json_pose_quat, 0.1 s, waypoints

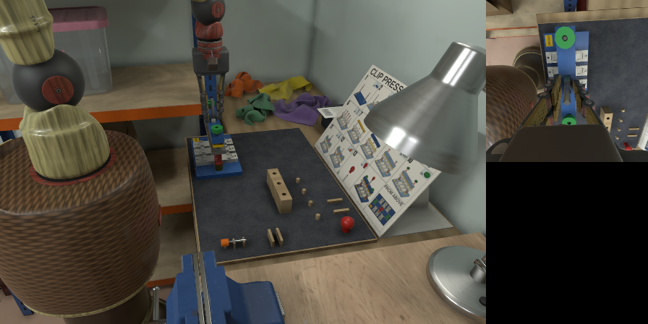R 363 193 121, -1 0 -100, 100 4 -1, 24. Camera 309 -720 551, 13 83 -55, 99 -15 0
{"arm": {"position": [0.363, 0.193, 0.121], "rotation": [0.003, -0.694, -0.720, 0.004], "gripper": 0.024}}

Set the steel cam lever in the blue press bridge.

{"arm": {"position": [0.363, 0.193, 0.125], "rotation": [0.001, -0.698, -0.717, 0.001]}}
